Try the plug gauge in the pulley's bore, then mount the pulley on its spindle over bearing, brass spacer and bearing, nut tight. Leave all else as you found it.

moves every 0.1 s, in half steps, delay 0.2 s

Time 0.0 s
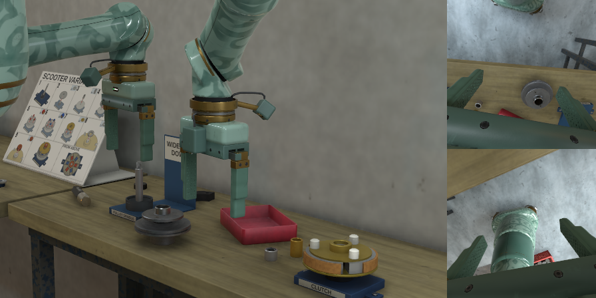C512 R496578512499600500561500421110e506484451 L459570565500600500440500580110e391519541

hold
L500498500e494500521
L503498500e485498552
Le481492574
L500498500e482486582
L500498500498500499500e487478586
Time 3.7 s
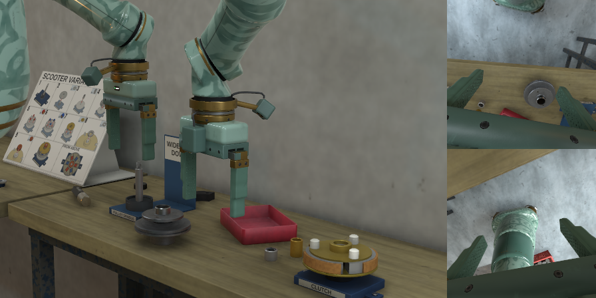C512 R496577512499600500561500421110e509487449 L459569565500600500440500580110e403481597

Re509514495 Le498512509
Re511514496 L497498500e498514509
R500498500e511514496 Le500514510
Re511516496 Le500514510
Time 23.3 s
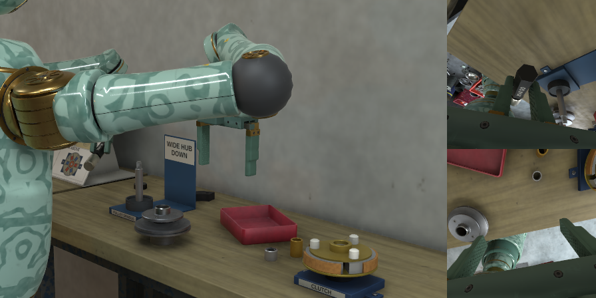C512 R502578576499600499571500430110e513530504 L422598683499588452600500499024e356554681

L461592495480450497500
L473568492485466496500
L488538493492482497500
L496516495
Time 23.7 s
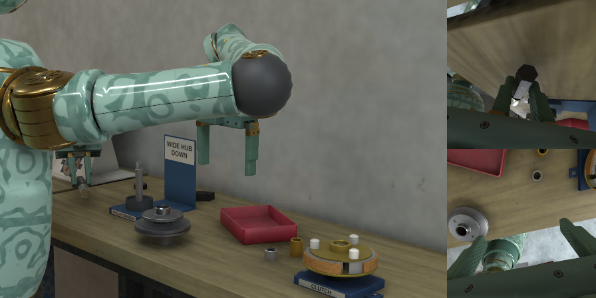C512 R502578576499600499571500430110e513530504 L414616683519580443594501534024e342563678

L500504497
L500500497500500500500
hold
hold
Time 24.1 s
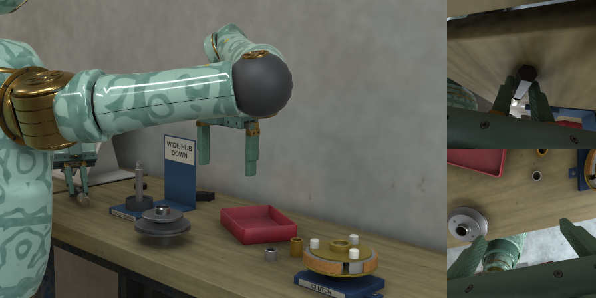C512 R502578575499600499571500430110e513530504 L413620682523579443592501539024e339566677

L500498500500500500526
hold
hold
hold
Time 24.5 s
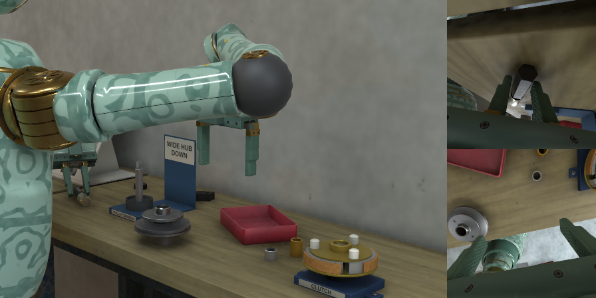C512 R502578575499600499571500430110e513530504 L413620683523579443592501539045e339566677

R501500498500500500460 L498498499
R508510499500500500460 L498486499508500503500
R519524502500500500460 L500470503515500507500
R534546501500500500468 L509450512527500511500
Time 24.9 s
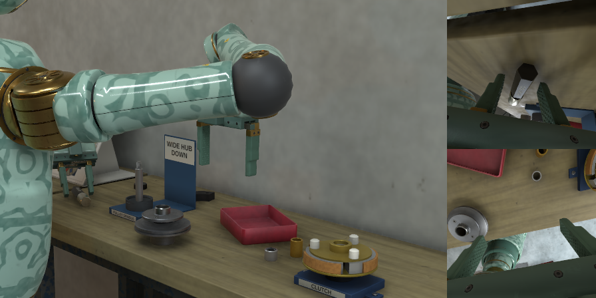C512 R502578575499600499571500430095e513530504 L412620682523579443592501539050e339566677

R549566502 L517438523539500515500
R556574503 L530438540547500518500
R558576504 L537444554548500519500
R555572504 L541450559545500520500
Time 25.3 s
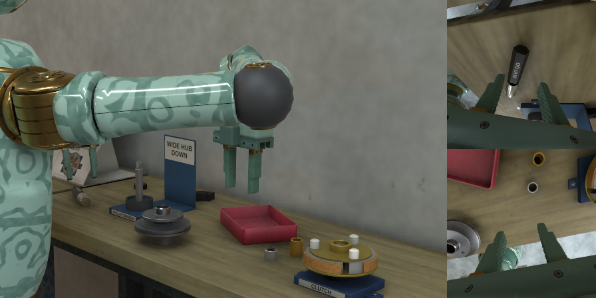C512 R511589576499600499571500430047e514534504 L415609686515592463592501539050e339560679

R549566502 L539456555541500516500
R537548501 L530468540529500512500
R522528501 L518482526520500507500
R509512502 L507492513
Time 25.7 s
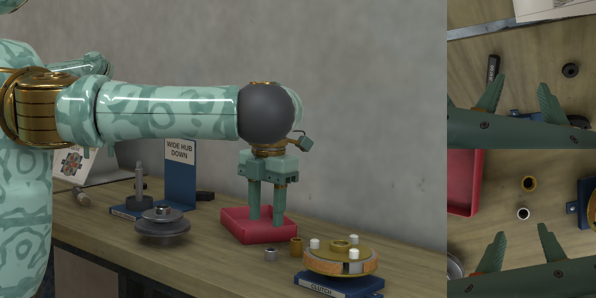C512 R522605577498600499571500430047e515541505 L423599698502600494592501539050e352552681

hold
hold
hold
hold
hold
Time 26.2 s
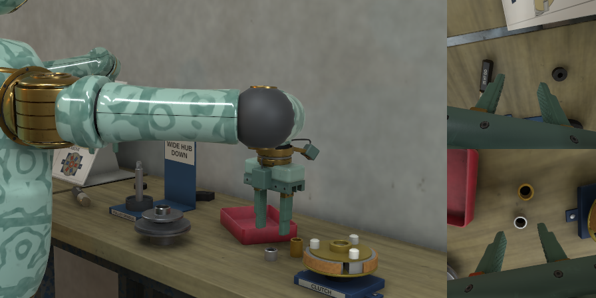C512 R524607577499600499571500430047e515542506 L425597701499600499592501539050e356550681

R498496499
hold
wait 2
R499508502
R499518502
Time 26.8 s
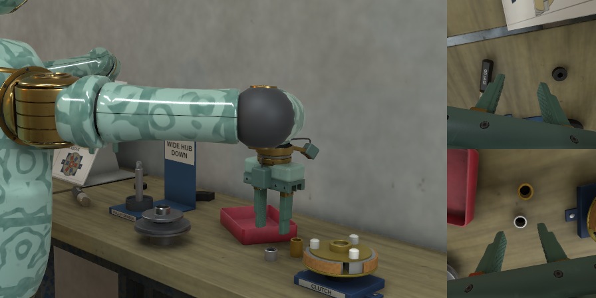C512 R524607577499600499571500430047e515542506 L425597701500600499592501539050e356550681

R500532500
R500542500
R500542500
R498536499
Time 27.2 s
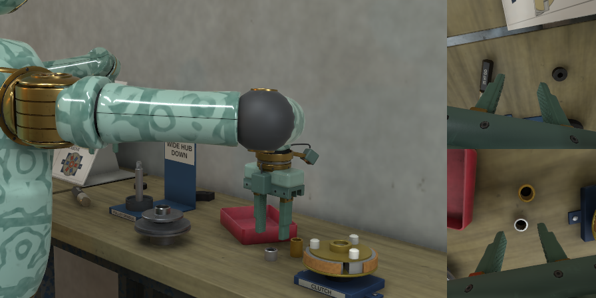C512 R524612578499600499571500430047e515545507 L425597701500600499592501539050e356550681

R498524499 L498498499
R498514499
hold
hold
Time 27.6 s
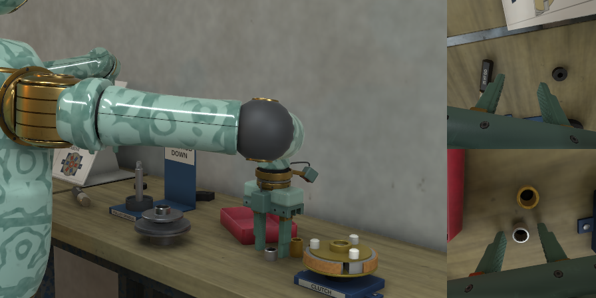C512 R524619578499600499571500430047e515547507 L425597701499600499592501539050e356550681

hold
R500500500500500500470
hold
hold
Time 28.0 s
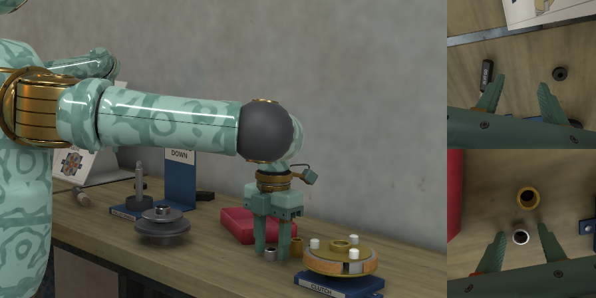C512 R524620578499600499571500430047e515548507 L425597701500600499592501539050e356550681

hold
R497490500
R496474502501500498492
R487454510
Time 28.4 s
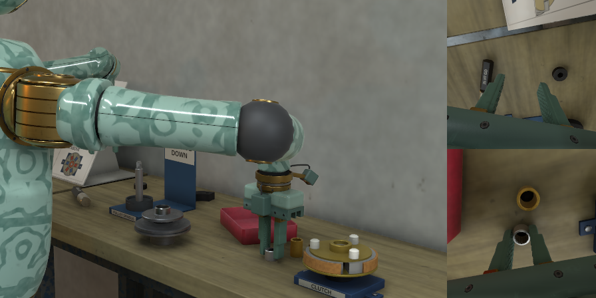C512 R524620578499600499571500430023e515548508 L425597701499600499592501539050e356550681

R475440523500500500500
R456442544
R440454562
R428464571
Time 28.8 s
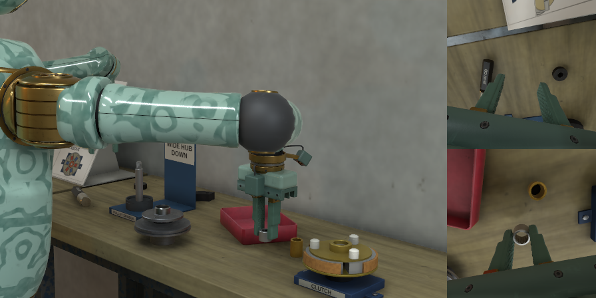C512 R520609581500600500571500430023e515544508 L425597701499600499592501539050e356550681

R426468574
R424468576
R424468576
R427468575
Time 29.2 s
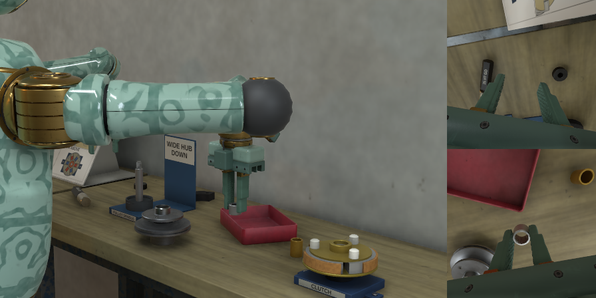C512 R502601599500600499571500430023e515540528 L425597701499600499592501539050e356550681

R426470574
R424470576
R424468576
R426468574e458488584
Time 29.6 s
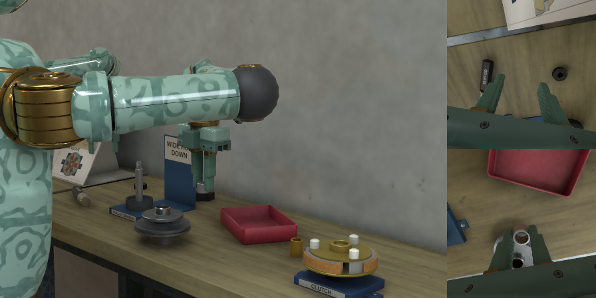C512 R486594615500600499571500430023e510537547 L425597701499600499592501539050e356550681

R426468574e451492583
R424468576
R426468574
R426470574
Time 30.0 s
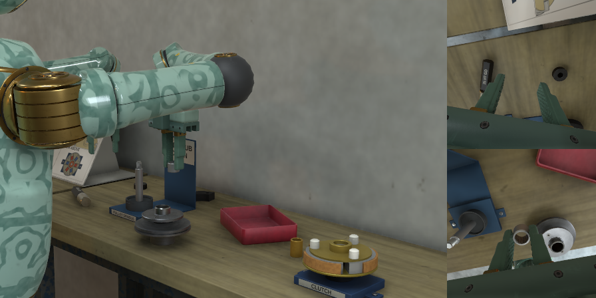C512 R472588629500600499571499430023e502535561 L425597701499600499592501539050e356550681

R428472574
R441486561
R465510536
R485522516
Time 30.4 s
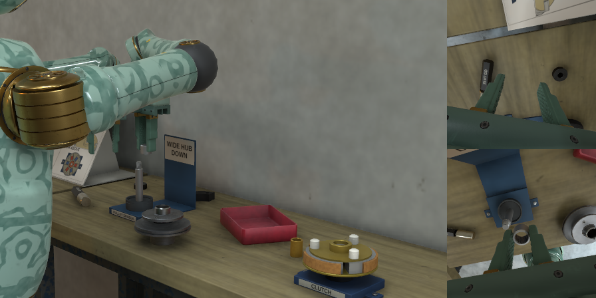C512 R455583647500600499571499430023e483530580 L425597701500600499592501539050e356550681

hold
R500502500
hold
hold
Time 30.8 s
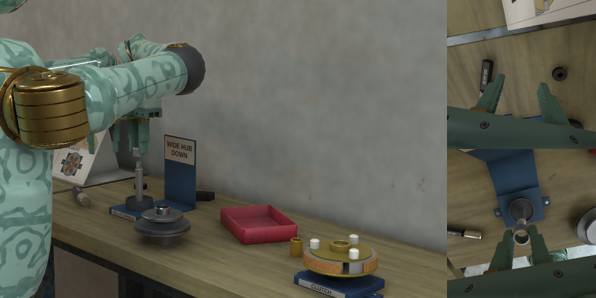C512 R453586649500600499571500430023e481532582 L425597701499600499592501539050e356550681

hold
hold
R501500498
hold
R500500497
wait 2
R500504500
R500510500
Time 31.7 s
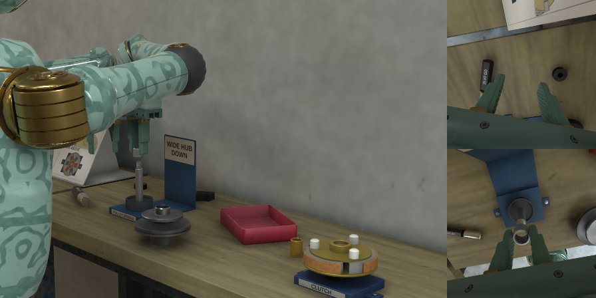C512 R453586649500600500571500430023e481532582 L425597701500600499592501539050e356550681

R501520498
R500526497
R498530499
R500534500e503526500
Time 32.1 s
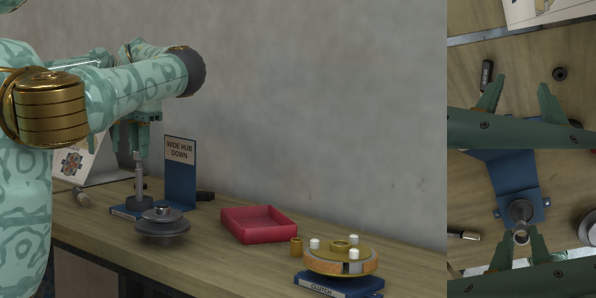C512 R453589649500600499571500430023e482535582 L425597701500600499592501539050e356550681

R500542500e503534500
R500548497
R500552497
R500554497
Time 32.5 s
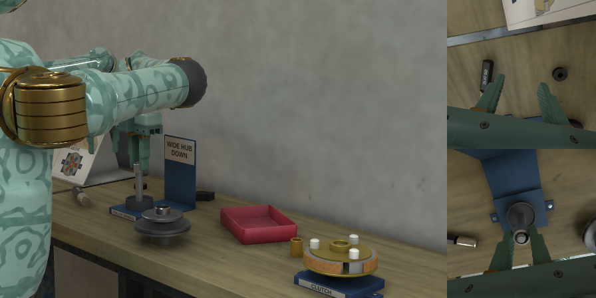C512 R453596649499600500571500430023e482539582 L425597701500600499592501539050e356550681

R500550497
R500540497
R500526497
R500512497
